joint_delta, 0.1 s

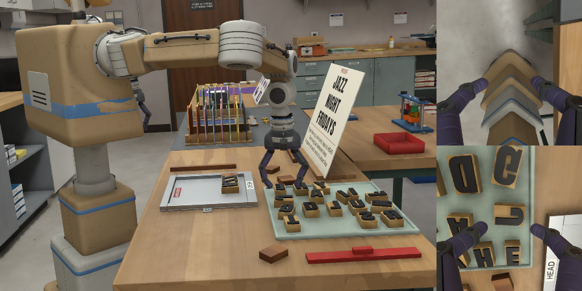R joints 103 69 -117 101 -73 1 -16, 335 -475 66, 1 0 -100, -72 70 0, 56, tips 0 -37 146, 0 36 146. L joints 115 46 -122 131 -69 3 -53, 299 298 117, 0 1 -100, 71 -70 0, 56, tips 0 37 146, 0 -36 147. Torso joints 505. Base. Camera -464 -1304 467, 57 79 -25, 80 -59 -6

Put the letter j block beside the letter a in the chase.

R461496493485540486498501t500500500i500500500 L500500500500500500500501t500500500i500500500 B500500500
